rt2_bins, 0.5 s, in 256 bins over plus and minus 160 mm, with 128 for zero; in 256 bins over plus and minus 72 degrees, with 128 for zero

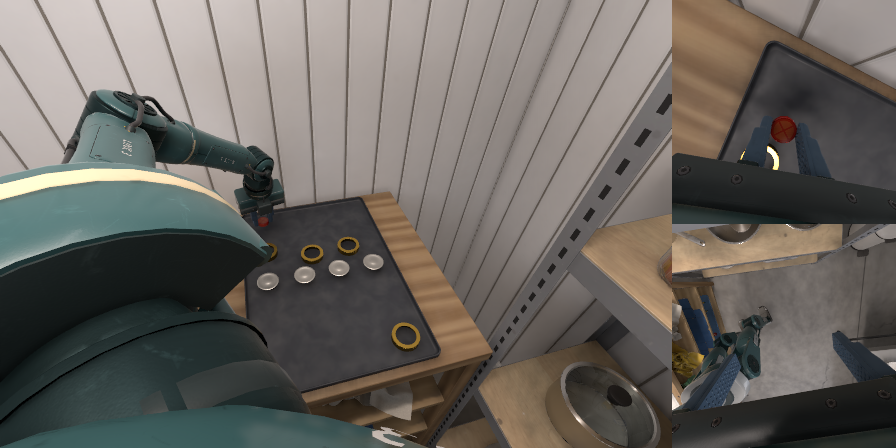R 113 -427 437, 0 0 -100, -34 -94 0, 110. L 349 689 69, 6 26 -96, 97 -23 0, 29. Base. Head 50 42. Camera 83 64 634, 48 57 -67, 77 -64 0

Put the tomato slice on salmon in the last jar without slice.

0 128 128 128 128 128 128 0 73 155 180 128 128 128 192 128 128 128 128 128
